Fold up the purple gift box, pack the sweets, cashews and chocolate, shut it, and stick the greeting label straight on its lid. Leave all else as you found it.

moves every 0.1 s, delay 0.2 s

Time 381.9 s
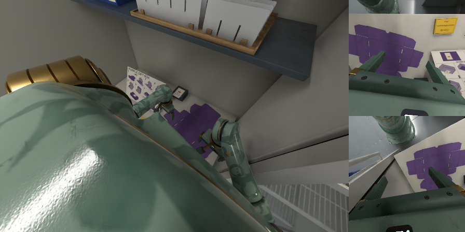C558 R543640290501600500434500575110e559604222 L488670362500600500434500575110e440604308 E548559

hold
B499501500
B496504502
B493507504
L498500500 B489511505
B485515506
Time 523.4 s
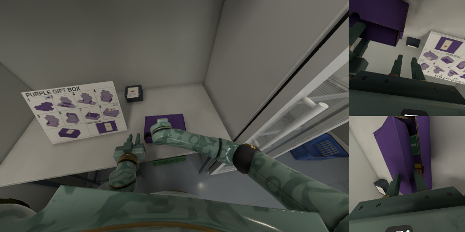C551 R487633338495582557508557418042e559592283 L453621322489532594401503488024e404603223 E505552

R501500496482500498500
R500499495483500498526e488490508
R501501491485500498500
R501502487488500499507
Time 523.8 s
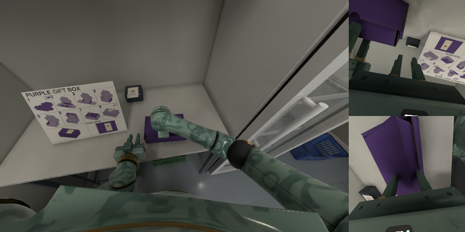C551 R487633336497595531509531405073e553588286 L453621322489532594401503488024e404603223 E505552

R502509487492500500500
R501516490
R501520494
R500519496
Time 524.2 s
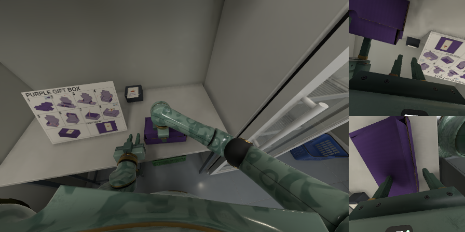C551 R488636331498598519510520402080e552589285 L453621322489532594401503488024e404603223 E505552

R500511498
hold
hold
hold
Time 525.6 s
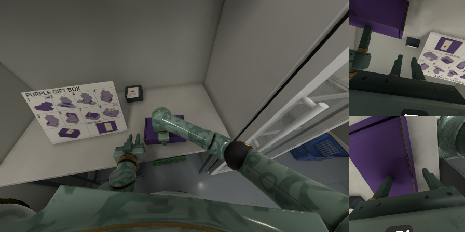C551 R488641330498598519510520402080e552590284 L453622322489532594401503488024e404603223 E505552

R500486500
R500497500
R500499500500500499500
hold
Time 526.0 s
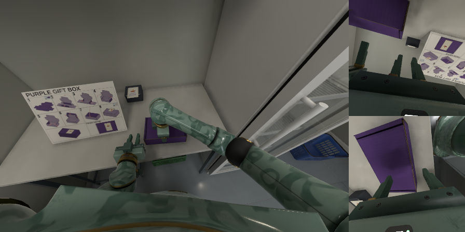C551 R488628329497598519509519402080e553588287 L453622322489532594401503488024e404603223 E505552

hold
hold
B504498498
B512496495
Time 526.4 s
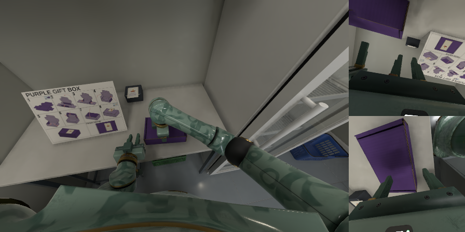C551 R488628329498598519510519402080e552588287 L453622322489532594401503488024e404603223 E505552

B519493491
R502501503 B524491489
B526490489
B524490489
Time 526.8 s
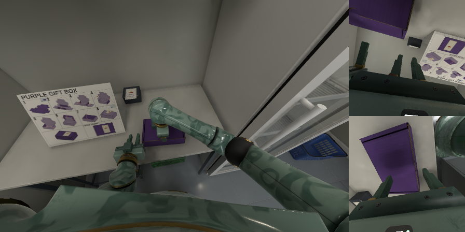C551 R488628329498598519510519402080e553588288 L453622322489532594401503488024e405603225 E505552

B520492491
B513495494
hold
hold
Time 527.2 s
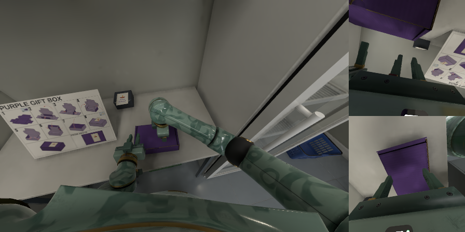C551 R488628329498598519510519402080e552588286 L453622322489532594401503488024e403603223 E505552

hold
hold
hold
L491503516495501512500
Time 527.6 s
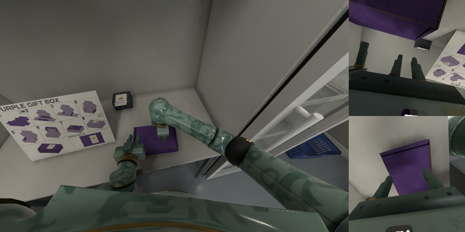C551 R488627329498598519510519402080e553588287 L453622322489532594401503488024e404603223 E505552

L481506531490502524500
L477508538488502529500
L478508538487502529500e500504542
L478507537487502529500
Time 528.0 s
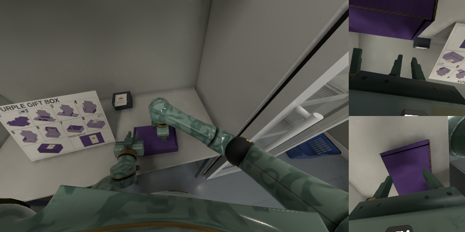C551 R488627329498598519510519402080e552588287 L449623328485536592402485489024e404604230 E505552

L477506537487503529500
L477506537488503529500
L478506537488502529500
L478505537488502528500
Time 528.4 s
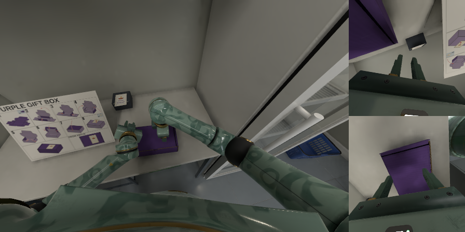C551 R488628329498598519510519402080e552588287 L439627347468543585420440501024e405605251 E505552

L478504537487502528500e504491540
L477504537487502529500
L478505537488503529500
L478505537488503528500
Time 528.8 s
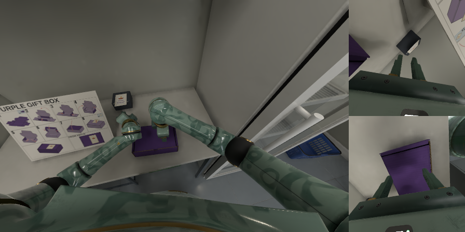C551 R488628329498598519510519402080e552588287 L430629361454541579448416514024e407603264 E505552

L480503534489502526500
L488501521493502516500
L497501507497501506500
hold
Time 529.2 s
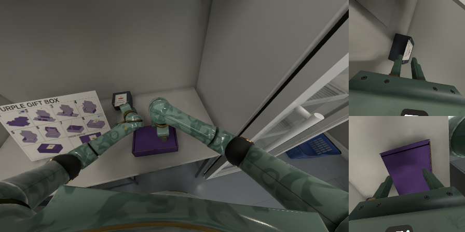C551 R488627329498598519510519402080e552588286 L420631378440531574491406532024e412597280 E505552

hold
hold
hold
L498506507
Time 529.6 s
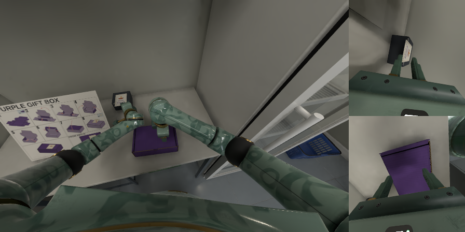C551 R488627329498598519510519402080e552588287 L420631379440531574493406534024e412597281 E505552

L496512514500500500497
L497512517
L497508516
L497504515
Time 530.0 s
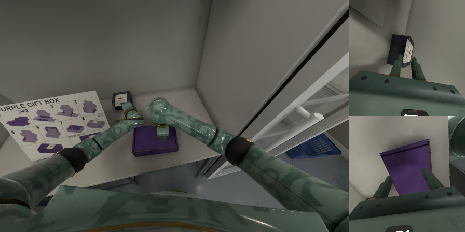C551 R488627329498598519510519402080e552588287 L419634382440531574493406533022e415596283 E505552

L497501513
L498499508
hold
hold
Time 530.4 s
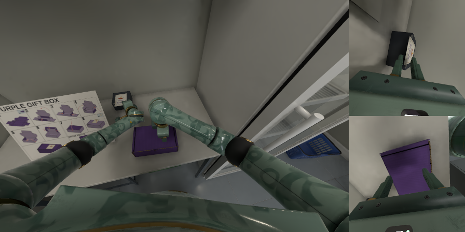C551 R488627329498598519510519402080e552588287 L418636389440531574493406534021e419594289 E505552

L500499499500500500495
hold
hold
L500500500500500500495
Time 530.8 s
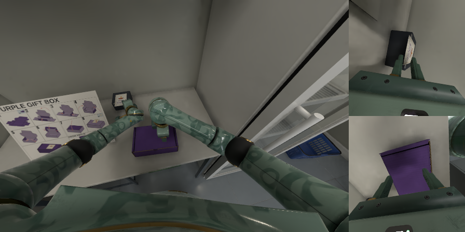C551 R488627329498598519510519402080e552588287 L417636389440531574493406534016e419594289 E505552

hold
L501499500500500500497
hold
L500499500501500500497
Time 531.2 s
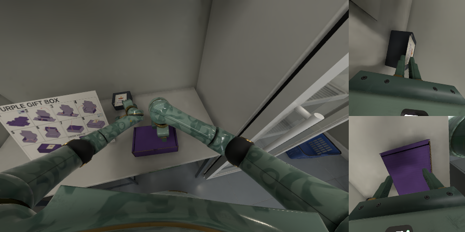C551 R488627329498598519510519402080e552588287 L417636390440531573493406534006e419594289 E505552

hold
L500503499499500499500
hold
hold
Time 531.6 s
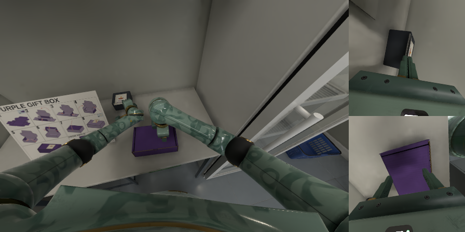C551 R488627329498598519510519402080e552588287 L417635390440529574493406532001e419593289 E505552

hold
R505475494500501504488 L500495500
R511451488500503507476 L500487501
R516446491499503508500 L499480502e491494502
R518454498499503509486 L499476503
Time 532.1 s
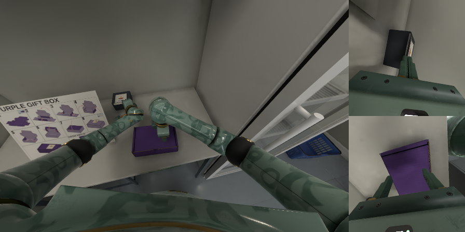C551 R490621327495598519508520402060e557586288 L418634390440531574492406533000e418593288 E505552

R520464509499504511500 L499473502
R522474519499506513484 L501472500
R523485530498507516500e519510491 L505470496
R524496538499507518484e513517484 L512471490500501500500
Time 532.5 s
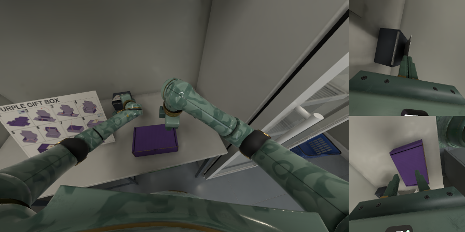C551 R497603329481596520499520402028e567583290 L417623391440531574492406534000e414591289 E505552

R525510542499507519500e510520481 L527482483500503500500
R525521545500507518497 L542493478501504501500
R524530544500506515500 L553500475501505501500
R522536540501505511495 L556502475500505500500e522514492
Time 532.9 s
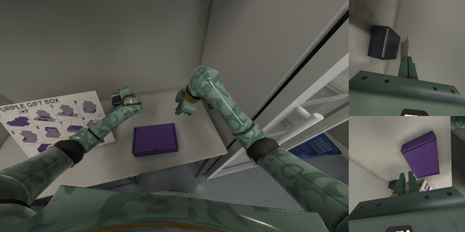C551 R507603345458589520485515402004e572590284 L425614386442532575493406534000e414594286 E505552

R519544536501504509500 L555502474500505500500e524513493
R516546530501503507500 L555502474500505500500e527513492
R510531518501502504500 L555502474500505500500e530512491
R504512506 L556502474500505500500e531511491
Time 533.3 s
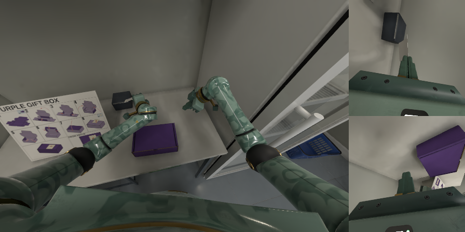C551 R516620361445581523477511403000e570592282 L449614374448531580496406534000e425600282 E505552

L556502473501505500500e532509491
R500500498500501500500 L555503473501506500500
L554502475500506500500
R500500500 L554502475500505500500
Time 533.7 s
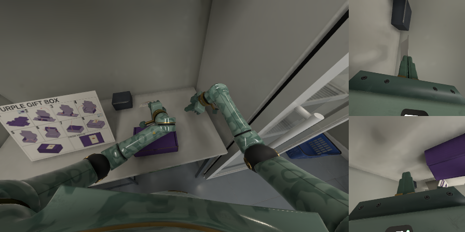C551 R518625364444579524475512404000e569592282 L470615364454531583498406534000e435604279 E505552

L555502474500505500500
L552502475500505500500e533499492
L532501484
hold
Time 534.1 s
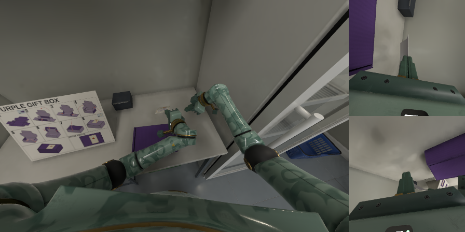C551 R518625364444579524475511404000e569592282 L496616352461531587501406534000e453605273 E505552

L500500500
L499500500500501500500
hold
hold
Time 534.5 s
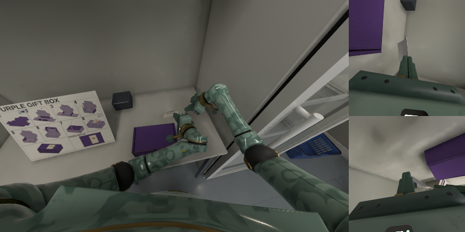C551 R518625364444579524475511404000e569592282 L501617349462531587502406534000e455605273 E505552

hold
hold
R499499500
hold
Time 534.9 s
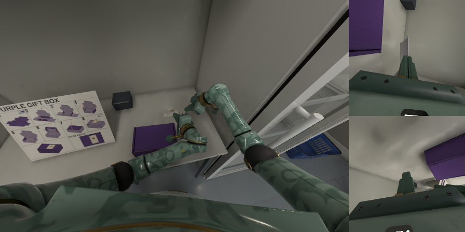C551 R518625364444579524475511404000e569592282 L501617349463531588502406534000e455605273 E505552

R499499500
hold
hold
hold
B496499504
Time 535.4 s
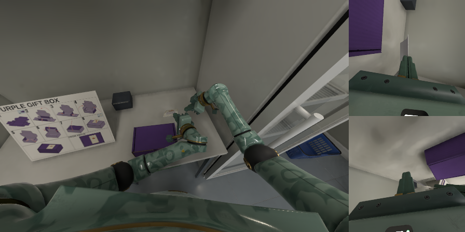C551 R518625364444579524475511404000e569592282 L501617349463531588502406534000e455605273 E505552

B485496516
B471491531
B460486542
B454484547
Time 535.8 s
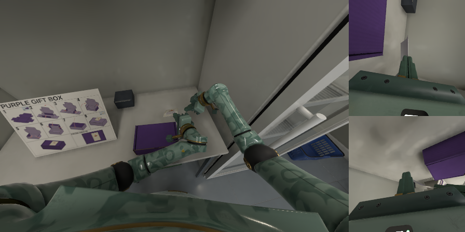C552 R518626364444579524475511404000e569592281 L501617349463531588502406534000e455605271 E505552

B456485546
B465489537
B480493522
hold
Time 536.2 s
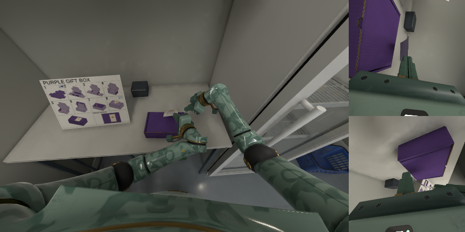C551 R518625365444579524475512404000e570592284 L501616350463530588502406534000e455605277 E505552

hold
hold
hold
hold
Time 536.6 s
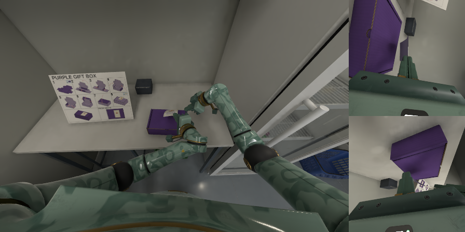C551 R518625364444579524475511404000e569592281 L501617349463531588503406534000e455605272 E505552

hold
L500500501
hold
hold
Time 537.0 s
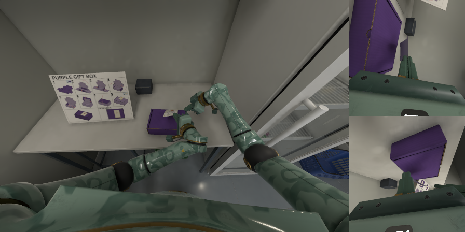C551 R518625364444579524475511404000e569592282 L501617349463531588502406534000e455605273 E505552

hold
L499503500500502504500
L499508500500503509500
L499509500501504511500
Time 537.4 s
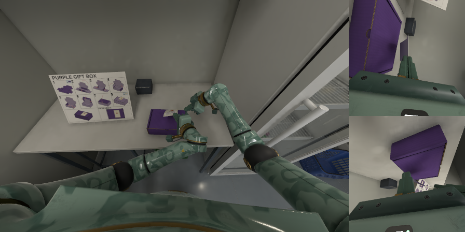C551 R518625364444579524475511404000e569592282 L501617349463531588503406534000e455605273 E505552

L499509500501504510500
L499512500500503506500
R498500500 L500515499
R487505500 L500516498
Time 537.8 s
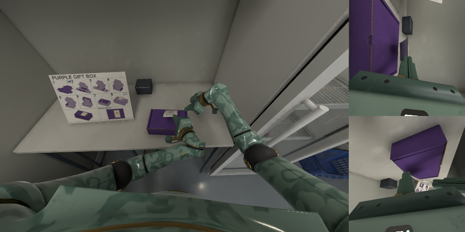C551 R518625364444579524475511404000e569592282 L501622350464524590519407533000e453605274 E505552

R474509500 L500515496
R468511500 L499516495500499498500
R468511500 L499516494500499497500
R473512500 L500516495500499496500
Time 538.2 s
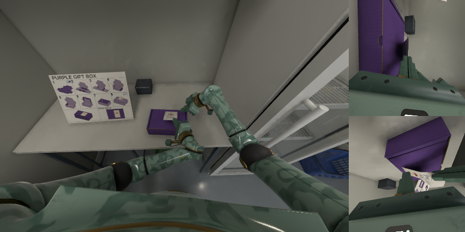C551 R510628365444579524475511404000e566592283 L501628349464524590519407533000e453605273 E505552

R478512500 L500515496499498496500
R486511500 L500509498
R493511500 L500503499500500499500
R496512500
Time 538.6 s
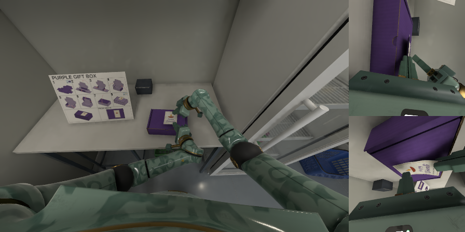C551 R499634365444579524475511404000e557591284 L501635347463527589513407534000e455606271 E505552

R497512500
R498507500
hold
hold
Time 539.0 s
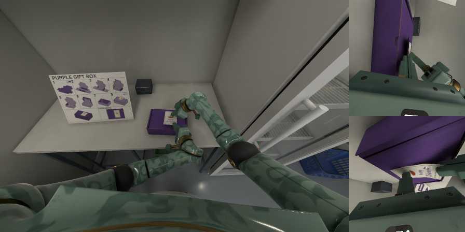C551 R498637365444579524475512404000e555591285 L500635347464526589513407533000e454606271 E505552

L501499499500500499518
hold
L501500499
hold
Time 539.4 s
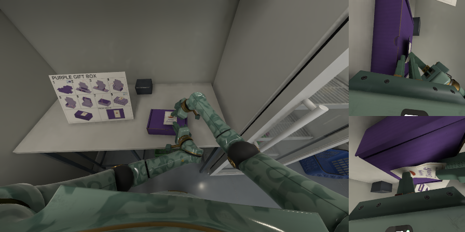C551 R498637365444579524475512404000e555590285 L500634347464526589512406533018e454606271 E505552

L501501496
L503496486
L503491475499500500505e496506487
R499500500 L488484478
